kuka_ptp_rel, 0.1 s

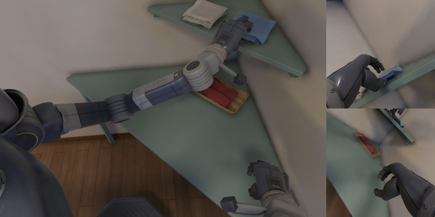R joints 90 51 -69 123 69 -78 -7, 417 -277 192, 16 7 -99, 89 42 17, 32, tips 15 23 125, 23 70 125, 6 70 125, -10 40 66, -21 39 59. L joints -8 59 -37 70 -42 -50 61, 733 -18 382, 88 3 -47, -47 -2 -88, 26, tips 15 -26 124, 24 -67 125, 6 -67 125, -10 -40 66, -22 -39 59. Torso joints 551. Base. Camera 147 -219 776, 42 42 -81, 66 -75 -5

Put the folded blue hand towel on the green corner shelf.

L: PTP_REL {A1 -0.01, A2 -0.30, A3 -0.03, A4 0.68, A5 0.02, A6 -0.39, A7 -0.29}
L: GRIP(26.7)
